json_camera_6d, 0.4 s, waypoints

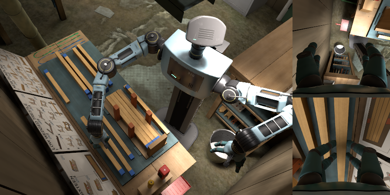R -259 253 1370, -5 50 87, -77 53 -35, 19, tips 19 -17 131, 19 18 131, -19 17 131, -19 -17 131. L 356 265 1071, -5 50 87, -75 -59 29, 112, tips 19 66 131, 19 -66 131, -19 -66 131, -19 66 131. Base. Camera 1414, 5 -49 -87
{"right": {"position": [-0.259, 0.253, 1.370], "rotation": [0.631, 0.689, -0.357, -0.774, 0.527, -0.350], "gripper": 0.019, "thumb": [0.019, -0.017, 0.131], "index": [0.019, 0.018, 0.131], "middle": [-0.019, 0.017, 0.131], "ring": [-0.019, -0.017, 0.131]}, "left": {"position": [0.356, 0.265, 1.071], "rotation": [-0.656, 0.639, -0.403, -0.753, -0.589, 0.292], "gripper": 0.112, "thumb": [0.019, 0.066, 0.131], "index": [0.019, -0.066, 0.131], "middle": [-0.019, -0.066, 0.131], "ring": [-0.019, 0.066, 0.131]}, "base": [0.000, 0.000, 0.000]}

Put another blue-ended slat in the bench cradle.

{"right": {"position": [-0.244, 0.187, 1.273], "rotation": [0.631, 0.689, -0.358, -0.774, 0.529, -0.348], "gripper": 0.004, "thumb": [0.019, -0.006, 0.128], "index": [0.019, 0.002, 0.124], "middle": [-0.019, 0.001, 0.125], "ring": [-0.019, -0.002, 0.125]}, "left": {"position": [0.357, 0.264, 1.071], "rotation": [-0.656, 0.639, -0.402, -0.753, -0.589, 0.293], "gripper": 0.112, "thumb": [0.019, 0.066, 0.131], "index": [0.019, -0.066, 0.131], "middle": [-0.019, -0.066, 0.131], "ring": [-0.019, 0.066, 0.131]}, "base": [0.000, 0.000, 0.000]}
